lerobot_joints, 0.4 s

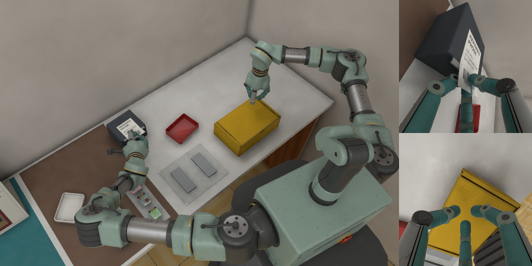R joints 93 34 -96 88 -121 104 8, 554 -194 135, 0 0 -100, -97 -22 0, 20, tips 0 -18 147, 15 9 146, -15 9 146. L joints 79 59 -114 101 -11 -32 -47, 634 294 74, 86 -28 -43, 48 14 87, 1, tips 0 14 146, 5 0 146, -6 -1 146. Torso joints 407. Base. Camera -135 411 1195, 50 -26 -83, -45 -89 0
{"right_j1.pos": 92.5, "right_j2.pos": 34.4, "right_j3.pos": -95.5, "right_j4.pos": 87.9, "right_j5.pos": -120.5, "right_j6.pos": 103.7, "right_j7.pos": 7.8, "right_grip.pos": 14, "right_thumb_x.pos": 0.0, "right_thumb_y.pos": -18.0, "right_thumb_z.pos": 146.5, "right_index_x.pos": 15.3, "right_index_y.pos": 9.2, "right_index_z.pos": 146.4, "right_middle_x.pos": -15.4, "right_middle_y.pos": 9.0, "right_middle_z.pos": 146.4, "left_j1.pos": 78.6, "left_j2.pos": 58.5, "left_j3.pos": -113.5, "left_j4.pos": 101.3, "left_j5.pos": -10.8, "left_j6.pos": -31.5, "left_j7.pos": -46.6, "left_grip.pos": 1, "left_thumb_x.pos": 0.0, "left_thumb_y.pos": 13.7, "left_thumb_z.pos": 145.5, "left_index_x.pos": 5.2, "left_index_y.pos": 0.2, "left_index_z.pos": 145.5, "left_middle_x.pos": -6.1, "left_middle_y.pos": -1.1, "left_middle_z.pos": 146.1, "t1.pos": 407.0, "forward.pos": 0.0, "left.pos": 0.0, "turn_left.pos": 0.0}

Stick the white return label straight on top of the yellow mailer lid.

{"right_j1.pos": 92.5, "right_j2.pos": 34.4, "right_j3.pos": -95.5, "right_j4.pos": 87.8, "right_j5.pos": -120.5, "right_j6.pos": 103.6, "right_j7.pos": 7.8, "right_grip.pos": 14, "right_thumb_x.pos": 0.0, "right_thumb_y.pos": -18.1, "right_thumb_z.pos": 146.6, "right_index_x.pos": 15.8, "right_index_y.pos": 9.3, "right_index_z.pos": 146.7, "right_middle_x.pos": -15.3, "right_middle_y.pos": 8.9, "right_middle_z.pos": 146.7, "left_j1.pos": 87.0, "left_j2.pos": 63.4, "left_j3.pos": -118.2, "left_j4.pos": 115.1, "left_j5.pos": 0.4, "left_j6.pos": -39.4, "left_j7.pos": -52.3, "left_grip.pos": 0, "left_thumb_x.pos": 0.0, "left_thumb_y.pos": 6.6, "left_thumb_z.pos": 142.1, "left_index_x.pos": -5.7, "left_index_y.pos": 3.6, "left_index_z.pos": 139.2, "left_middle_x.pos": 5.4, "left_middle_y.pos": 3.2, "left_middle_z.pos": 139.3, "t1.pos": 407.0, "forward.pos": 0.0, "left.pos": 0.1, "turn_left.pos": 0.0}
